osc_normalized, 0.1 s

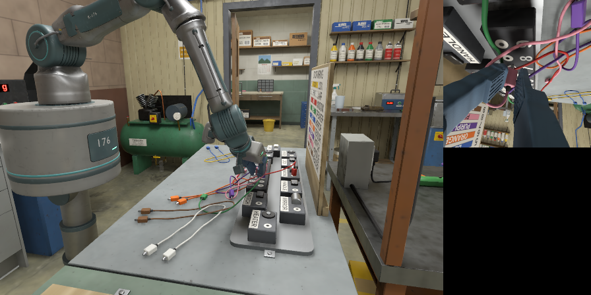R 652 67 947, 20 66 -73, -93 37 7, 15. Base. Camera 735 -749 1237, -22 94 -25, 97 22 -2

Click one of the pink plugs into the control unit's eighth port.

[0.008, 0.003, -0.015, 0.000, 0.000, 0.000, 0.99, 0.000, 0.000, 0.000]
